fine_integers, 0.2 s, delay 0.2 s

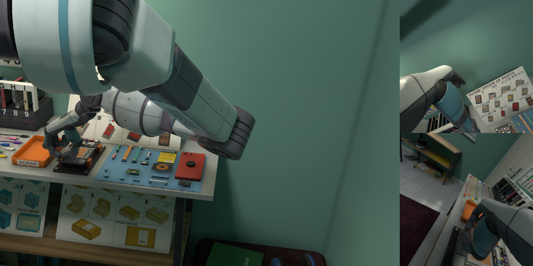R 559 32 33, 0 0 -100, 20 98 0, 0, tips 24 46 134, 28 69 136, 9 55 81. L 726 -4 509, 0 0 -100, -100 0 0, 119, tips 22 14 152, 30 -130 154, 6 -130 154. Camera -634 -375 707, 91 -1 -42, 2 -100 7
55929,3195,3349,3145,31253,6,0,2416,4635,13409,2772,6866,13607,889,5507,8062,72594,-415,50900,22158,-22194,10,11900,2154,1354,15194,2991,-12970,15356,582,-13020,15446

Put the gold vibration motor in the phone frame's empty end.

55894,3209,3243,3147,31261,-2,16,2416,4787,13358,2771,6718,13557,890,5509,8052,72602,-403,50872,22154,-22193,8,11900,2154,1354,15194,2991,-12970,15356,582,-13020,15446
